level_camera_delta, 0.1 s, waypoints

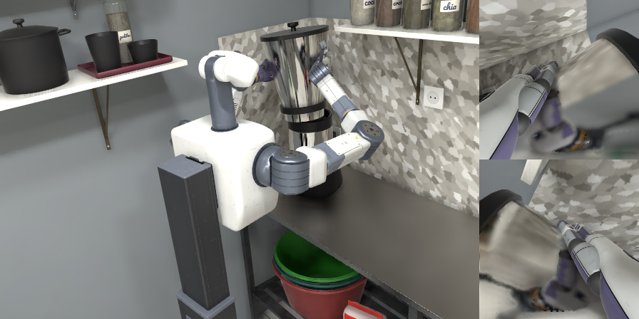R 230 402 1782, -52 -6 85, 84 15 53, 30, tips 56 103 75, 27 144 96, 5 153 102, -18 145 98, -40 122 86. L 141 413 1833, 97 -23 -4, -9 -23 -97, 29, tips 53 -105 74, 27 -144 96, 4 -154 101, -17 -145 98, -38 -122 86. Base. Camera 1014, -4 41 91, 99 11 0

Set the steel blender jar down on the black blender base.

R491499538501496500503t498497505i500500500l501494506 L528496518501504500506t498506509i500501500r500501501l503508508 B500500500
